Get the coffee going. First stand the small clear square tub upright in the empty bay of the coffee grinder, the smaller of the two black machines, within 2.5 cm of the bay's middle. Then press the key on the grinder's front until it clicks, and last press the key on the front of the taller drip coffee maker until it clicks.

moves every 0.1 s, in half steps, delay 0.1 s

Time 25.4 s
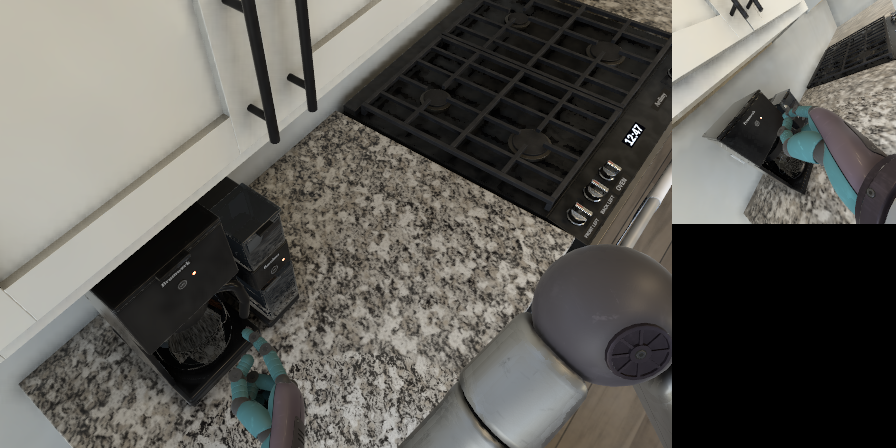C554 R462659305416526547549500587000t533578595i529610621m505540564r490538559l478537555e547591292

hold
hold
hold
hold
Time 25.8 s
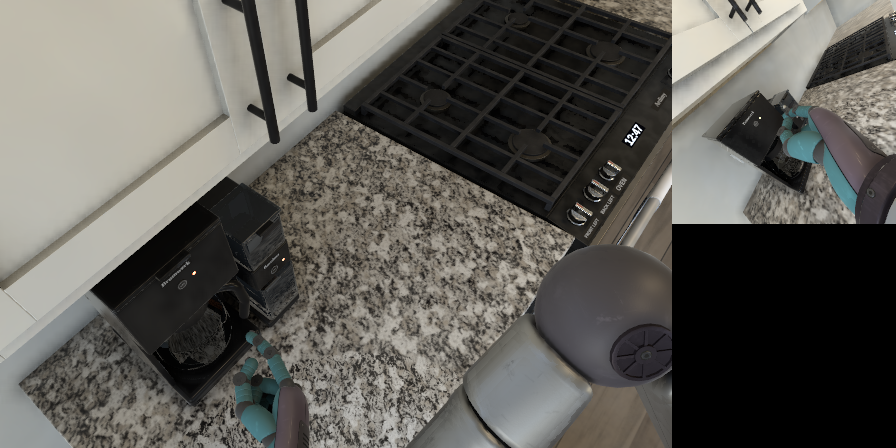C554 R462658304416526547549500587000t533578595i529610621m505540564r490538559l478537555e547591292

hold
hold
Rt500499501
Rt499488512i498499501m500499508r500499503
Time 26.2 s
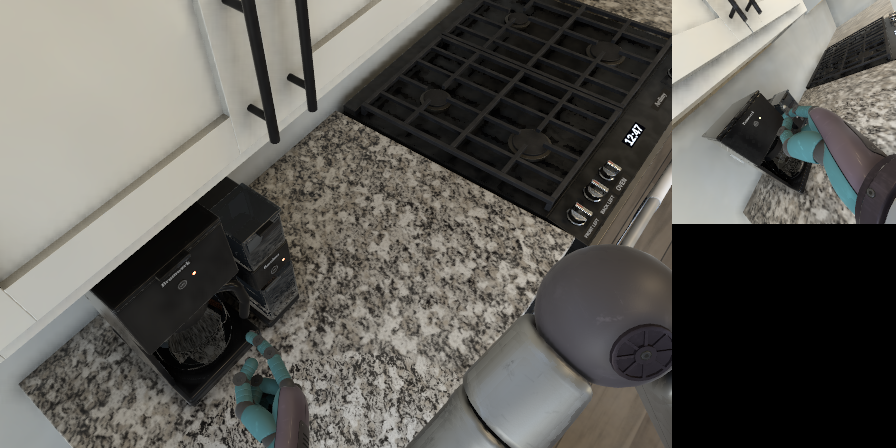C554 R462658304416526547549500587000t533578595i529610621m505540564r490538559l478537555e547591292

Rt495460529i495498502m500506534r500497522l502495508
Rt489432530i493496503m499531555r498517552l501502534
Rt487429518i494496502m499564551r497555559l497531552
Rt486443502m499560528r497570540l490563541
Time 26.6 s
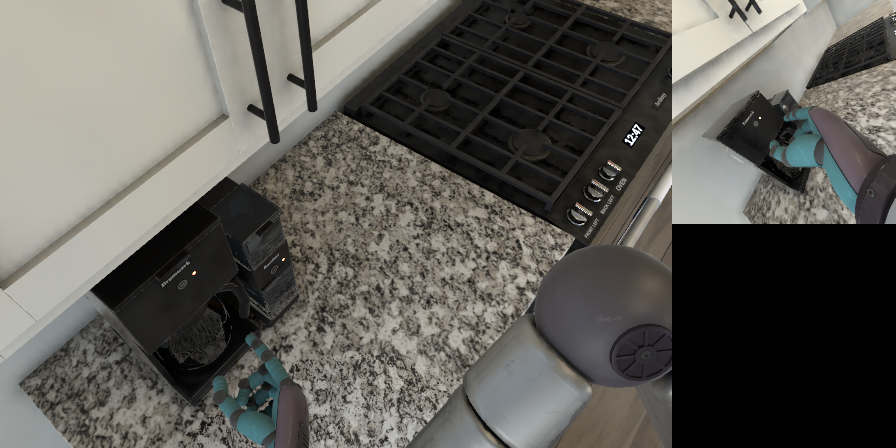C554 R462658304416526547549500587034t526531626i523608623m505553609r490540596l482534576e547591292

Rm500539507r499554513l492561517
Rm500514499l499538497
Rr500508498l501514495
Rl501507496
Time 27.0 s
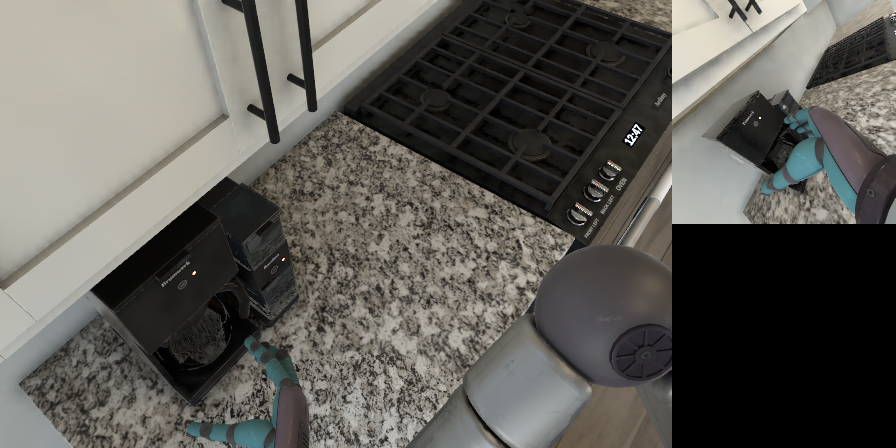C554 R462658304416526547549500587096t515489623i521606624m504605625r487604622l471598606e547591292

Rm500501500l500505497
hold
hold
hold
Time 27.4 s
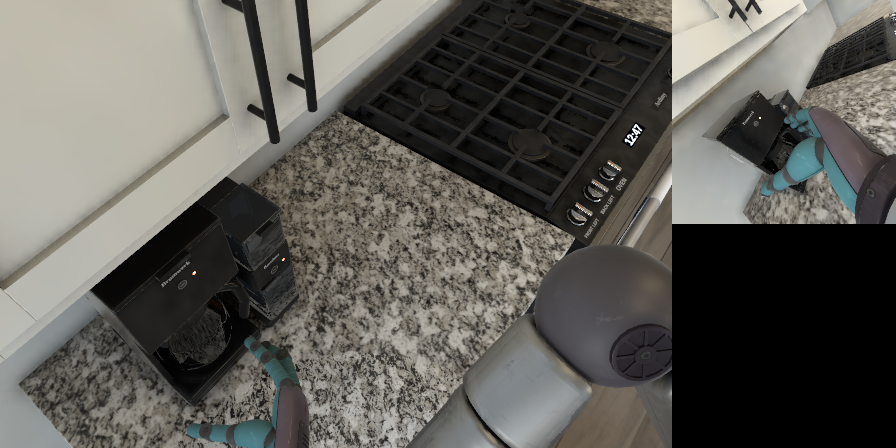C554 R462658304416526547549500587096t515488623i521606624m504606625r487606621l472601604e547591292

hold
hold
hold
hold
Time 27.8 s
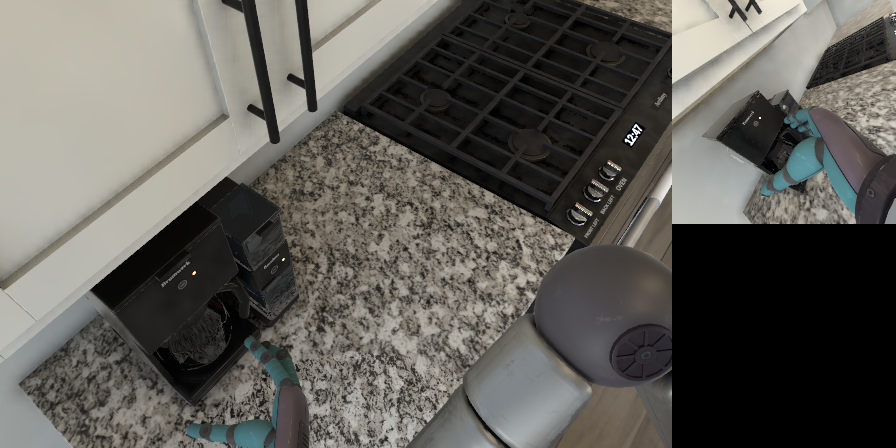C554 R462658304416526547549500587096t515488623i521606624m504606625r487607621l472601604e547591292

hold
hold
hold
hold
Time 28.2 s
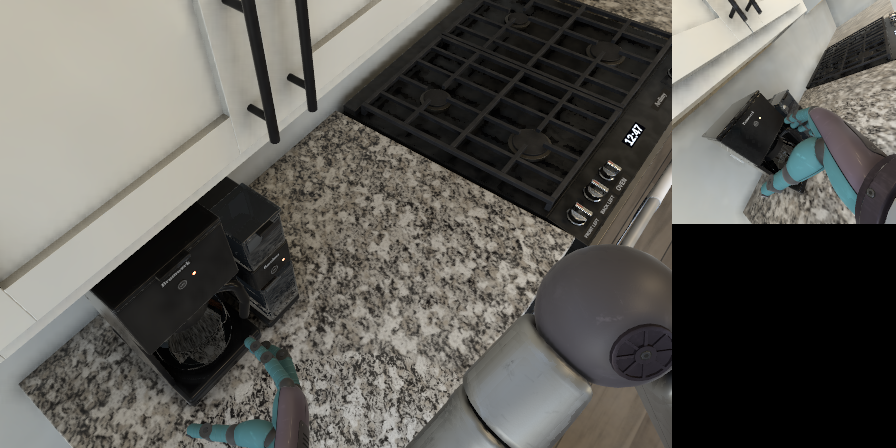C554 R462658304416526547549500587096t515488623i521606624m504606625r487607621l472601604e547591292

hold
hold
hold
hold
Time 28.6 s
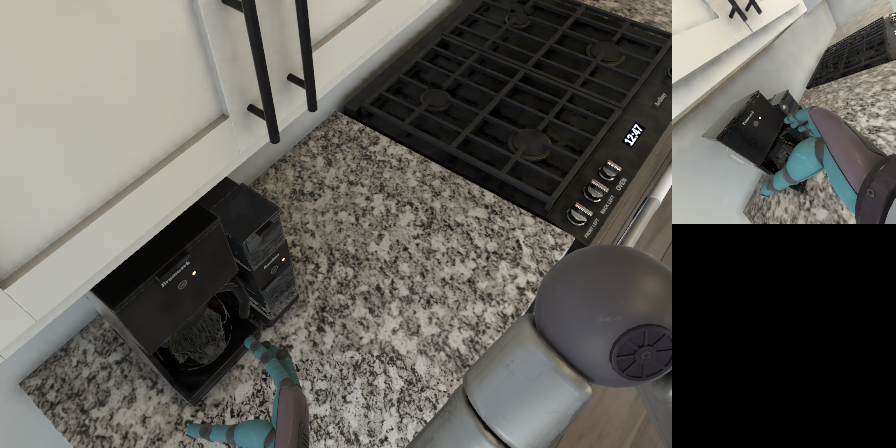C554 R462658304416526547549500587096t515488623i521606624m504606625r487607621l472601604e547591292

hold
hold
hold
hold
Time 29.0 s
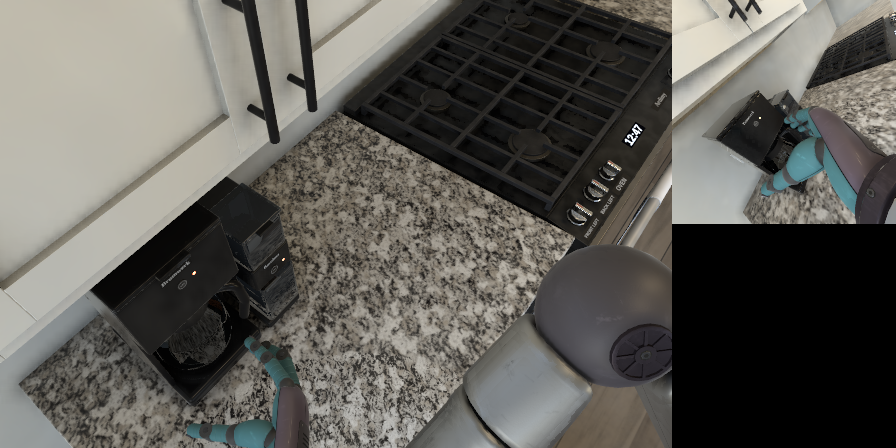C554 R462658304416526547549500587096t515488623i521606624m504606625r487607621l472601604e547591292

hold
hold
hold
hold
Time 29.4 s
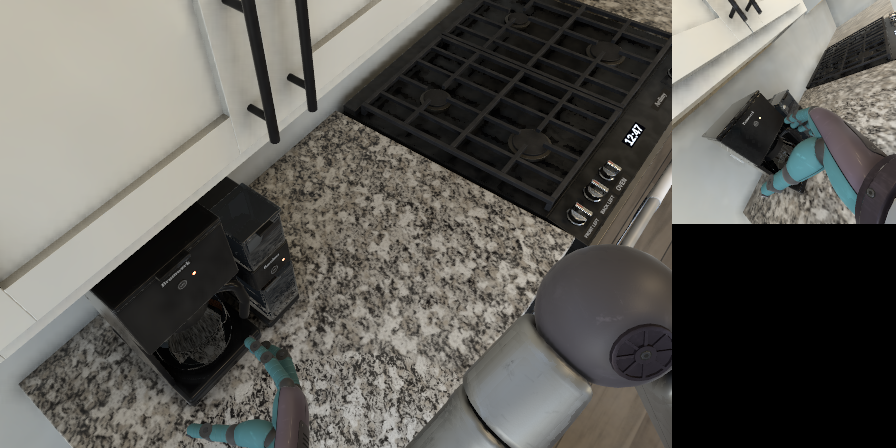C554 R462658304416526547549500587096t515488623i521606624m504606625r487607621l472601604e547591292

hold
hold
hold
hold
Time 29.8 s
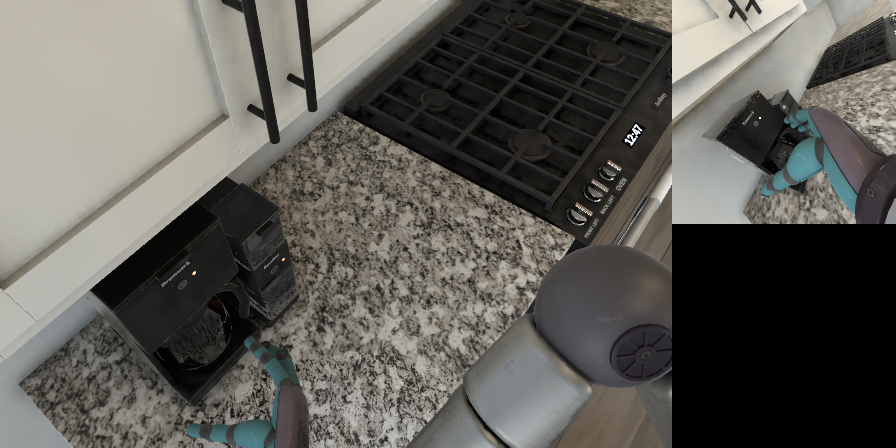C554 R462658304416526547549500587096t515488623i521606624m504606625r487607621l472601604e547591292

done
